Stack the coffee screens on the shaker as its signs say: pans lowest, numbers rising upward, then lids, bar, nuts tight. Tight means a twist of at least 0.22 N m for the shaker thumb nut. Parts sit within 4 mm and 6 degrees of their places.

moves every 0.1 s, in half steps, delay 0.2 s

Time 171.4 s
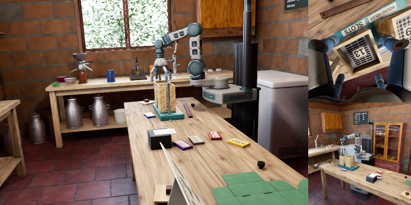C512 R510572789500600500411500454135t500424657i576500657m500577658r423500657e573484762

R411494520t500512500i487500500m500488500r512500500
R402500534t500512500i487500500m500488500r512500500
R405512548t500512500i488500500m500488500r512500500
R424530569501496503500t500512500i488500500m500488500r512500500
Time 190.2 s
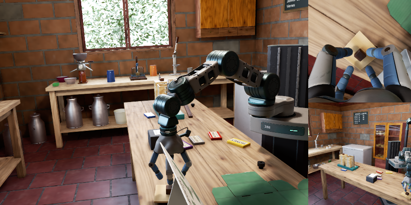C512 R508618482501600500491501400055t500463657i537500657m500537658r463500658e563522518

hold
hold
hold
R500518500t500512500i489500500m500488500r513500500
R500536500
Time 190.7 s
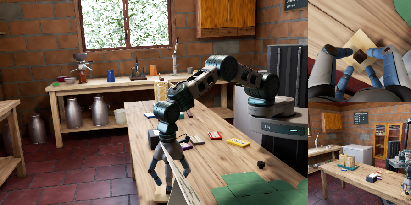C512 R507622482500600500492500400055t500463657i537500657m500537658r463500658e562526517

R500536500t500512500i488500500m500488500r513500500
R500524500t500503499i495500499m500495498r506500498
Rt500512494i482500492m500482491r519500491
R500504500t500503499i496500498m500495498r505500498
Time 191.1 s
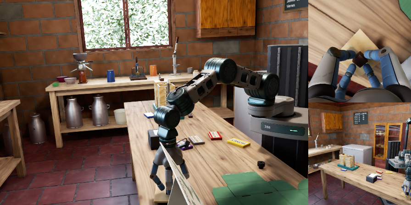C512 R507628482500600500492500400033t500474658i527500657m500526658r474500658e561529516

R500502500t500511496i484500493m500484493r516500493
Rt500519491i471500484m500471484r529500483
Rt500526485i462500475m500462475r538500474
Rt500524486i464500477m500464477r536500476
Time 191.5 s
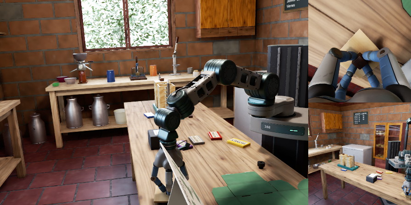C512 R507629482500600500492500400025t500478656i523500656m500522656r479500656e561530516

Rt500522488i467500479m500467479r534500478
R500498500t500521488i468500480m500468480r533500479
R500494500
R500488500t500521489i468500481r532500480
R502484501
R501468504500498500500
R500450506500494500500
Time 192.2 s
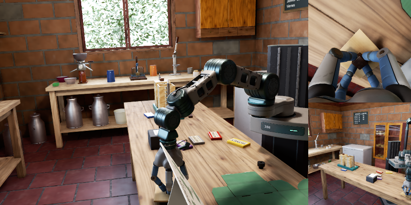C512 R507628482500600500492500400024t500478656i522500656m500522656r479500656e561529516

R499430515500486500500t500520489i469500481m500469481
R499418523500480500500
R498408531500472500500
R498402535500468500500
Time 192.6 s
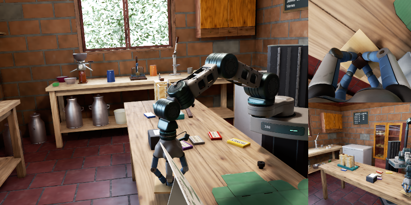C512 R507619483500600500497500400024t500478656i522500656m500522656r479500656e563522518

R499400540500464500500
R499402540501464498500
R499404540503464499500
R497404539502464501500
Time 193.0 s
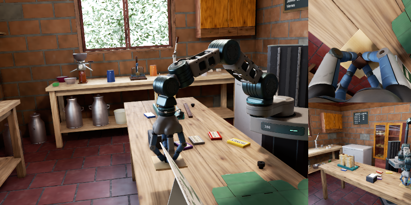C512 R507599490499600499519500402024t500478656i523500656m500522656r479500656e567510525

R499404540500464500500
R499408540501464498500
R498418535501468498500
R499430527501472498500
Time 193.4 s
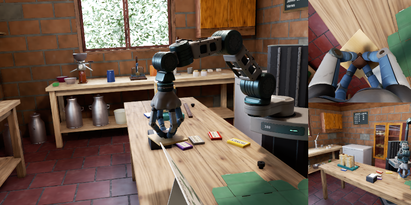C512 R507579498499600500544500410024t500478656i523500656m500522656r479500656e570502533

R499448521500480500500
R499466515500486500500
R499482508
R499494502
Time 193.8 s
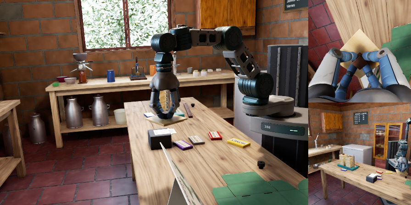C512 R507564505499600500561500421024t500478656i523500656m500522656r479500656e572499537

hold
hold
hold
hold
hold
